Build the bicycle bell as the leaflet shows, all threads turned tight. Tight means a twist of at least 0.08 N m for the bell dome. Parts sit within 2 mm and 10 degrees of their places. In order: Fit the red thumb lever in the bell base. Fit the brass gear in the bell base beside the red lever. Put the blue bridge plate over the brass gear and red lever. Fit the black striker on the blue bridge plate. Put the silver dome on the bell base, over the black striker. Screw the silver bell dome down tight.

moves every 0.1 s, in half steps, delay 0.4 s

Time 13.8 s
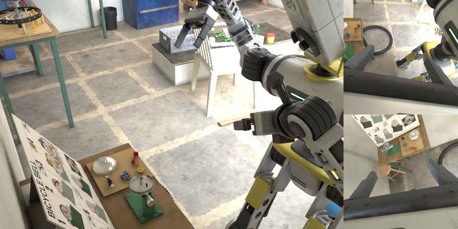C534 R510606502454568443451534580110e567620573 L551616411485560579598500519110e605634341

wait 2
R498498498502498502500
R494498494504496502500
R489498489508494505500e482486499
R485496485510490507500e480476497
R481496481512486507500e472474496
R480498477513484509500e464474494
R476498472515482511500e462474493
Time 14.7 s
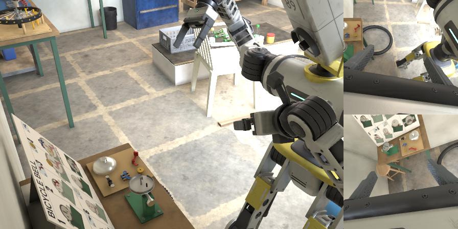C534 R509606500454569444448530580110e565619573 L551616411485560579598500519110e605634341

R472498466515478511500e453472489
R469502460515476511500e445476486
R467506454513474511500e441482484
R467510452513470511500e435486478
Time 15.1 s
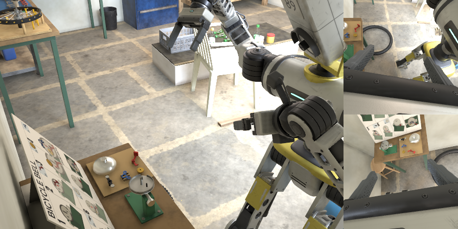C534 R504605494456572446435516574110e558613572 L551616411485560579598500519110e605634341

R467514448511468511500e436492476
R466520446507470509500e438500474
R466526446505470508500e436514472
R466530446503468508500e436526470
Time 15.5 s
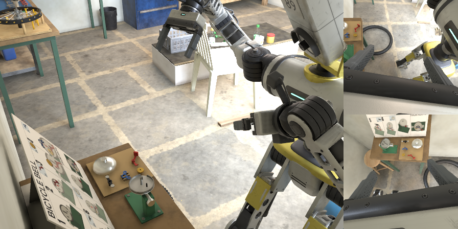C534 R497607486461574445421504562110e544608568 L551616411485560579598500519110e605634341

R467536448500470506500e442532468
R467542452498474504500e452542471
R467546456496476504500e458548471
R467552462494478502500e468554474 Le502502500
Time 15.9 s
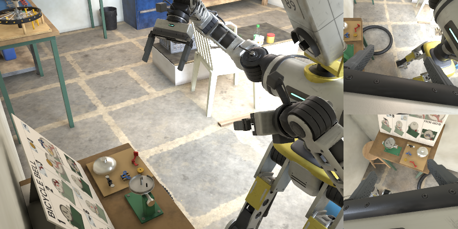C534 R490612473470575441409496541110e529611562 L551616411485560579598500519110e605634341

R468556470492482501500e478560476
R467560480490488501500e489566485
R469564488492492499500e495568486
R470566494492494497500
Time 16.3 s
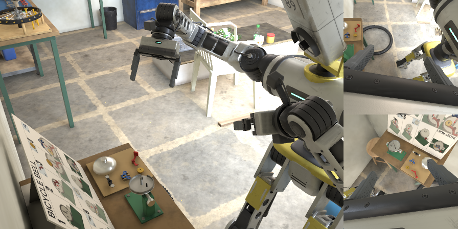C534 R482623464481572434403495522110e519621555 L551616411485560579598500519110e605634341

R472566500492498497500
R475568508494500500500
R479566515496502500500
R483562517496502498500
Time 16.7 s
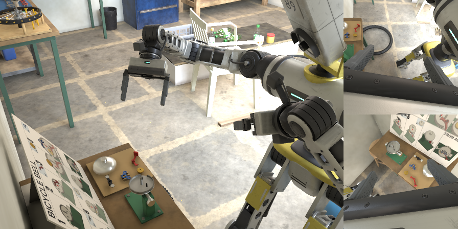C534 R475636460486567427401497515110e518636552 L551616411485560579598500519110e605633341

R485556517498504498500
R489552519500504498500
R493544520500504498500
R495534516
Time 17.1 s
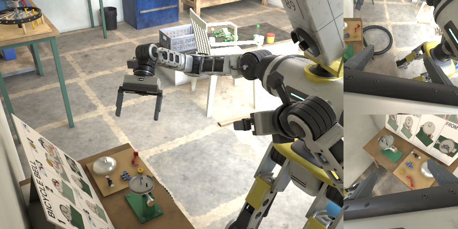C534 R470653464487564424401499516110e522649551 L551616411485560579598500519110e605634341

R495524512500502500500
R497514508
hold
hold
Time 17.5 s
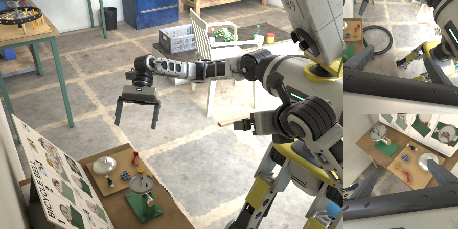C534 R469661467486564425402500519110e527655551 L551616411485560579598500519110e605634341

hold
R488514503500502498475
R481530507500502498460
R495546510500500500460
R514558507500500500469
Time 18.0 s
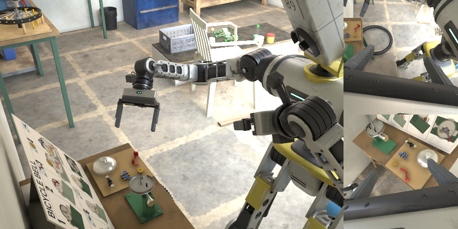C534 R468663468485564425402500519110e528656551 L551616411485560579598500519110e605634341

R516556499
R507546490
R501532490
R498520494
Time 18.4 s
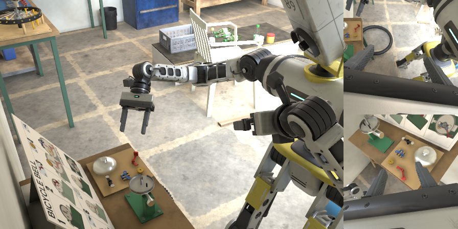C534 R467671470485564425402500520047e531660551 L551616411485560579598500519110e605634341

R500510498
hold
R500500500
hold
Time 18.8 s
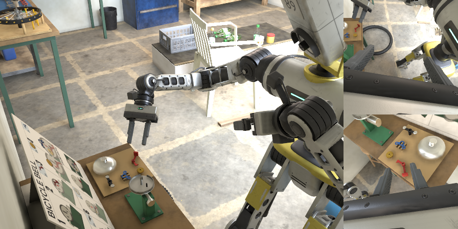C534 R468680468485564425402500520040e533663550 L551616411485560579598500519110e605634341

R500502500
R496514502
R494530502
R494536498
R496536494
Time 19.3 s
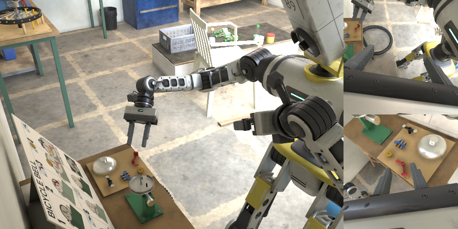C534 R468680468485564425402500520040e533663550 L551616411485560579598500519110e605634341

R498524494
R498510498
R500502500
hold
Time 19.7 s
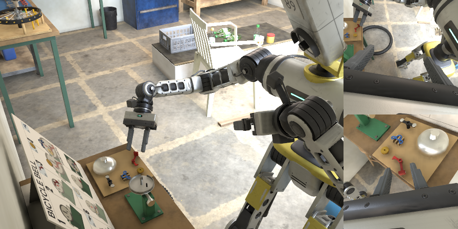C534 R467688467485564425402501520040e534665548 L551616411485560579598500519110e605634341

R500500500500500500471
hold
hold
hold
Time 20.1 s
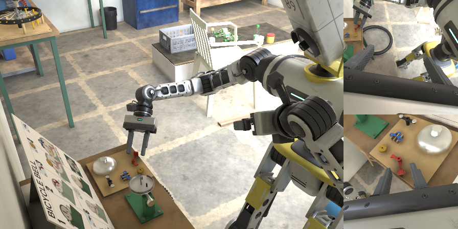C534 R467689467485564425402500520040e534666548 L551616411485560579598500519110e605634341

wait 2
R500490500
R502476498
R503458488
R506444474
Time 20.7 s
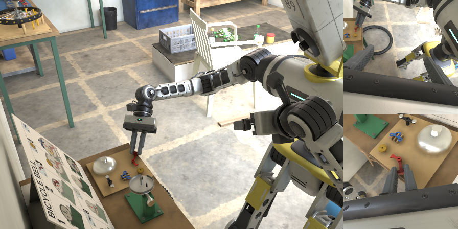C534 R467689467485564425402500520015e534666548 L551616411485560579598500519110e605634341

R513436455
R520434437
R523440425
R524448419e455496459
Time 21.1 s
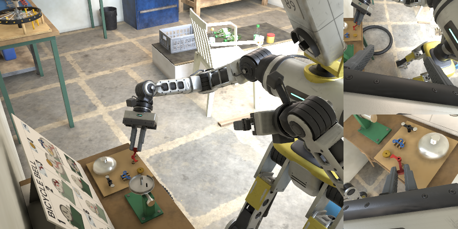C534 R468681464485564425402500520015e531663548 L551616411485560579598500519110e605634341

R526466414e458510445
R526482410e462516437
R524496419e472520440
R519502433
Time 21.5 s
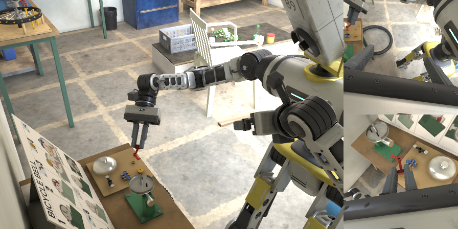C534 R472667449485565425402500520015e522659543 L551616411485560579598500519110e605633341

R513504455
R508504474
R505502490
hold
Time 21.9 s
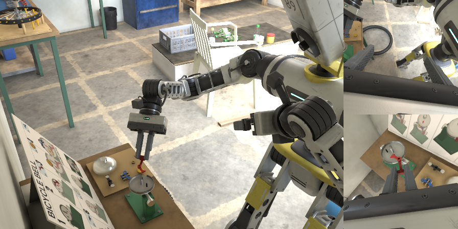C534 R478666431485564425402500520015e515663530 L551616411485560579598500519110e605634341

hold
hold
R498504500500502500500
R498508500
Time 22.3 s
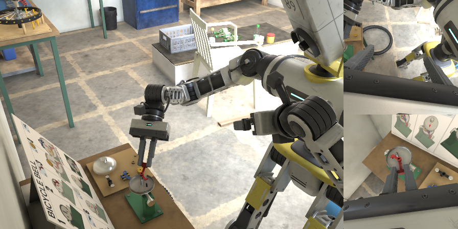C534 R479666427485564425402500520015e514664527 L551616411485560579598500519110e605634341

R500512500
R500514500
R500514500
R498518500
R498518500502502500500
